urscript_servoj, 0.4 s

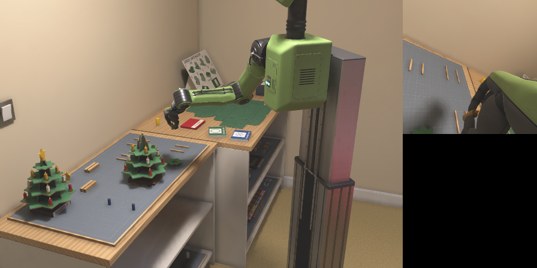R joints -6 47 109 -102 77, 366 -504 202, -14 -19 -97, 27 -95 15, 1, tips 18 34 106, 19 57 108, 7 45 65, -10 42 58. Torso joints 854. Base. Camera 763 1353 949, -25 -89 -38, -96 28 -1
servoj([-0.1129, 0.8216, 1.9072, -1.7754, 1.3441])
rq_move(251)
set_thumb([0.018, 0.034, 0.106])
set_index([0.019, 0.057, 0.108])
set_middle([0.007, 0.045, 0.065])
set_ring([-0.010, 0.042, 0.058])
set_torso([0.854])
set_base([0.000, 0.000, 0.0000])

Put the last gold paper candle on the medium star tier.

servoj([-0.1101, 0.8198, 1.9069, -1.7781, 1.3413])
rq_move(254)
set_thumb([0.018, 0.037, 0.104])
set_index([0.019, 0.053, 0.106])
set_base([0.003, 0.000, 0.1327])
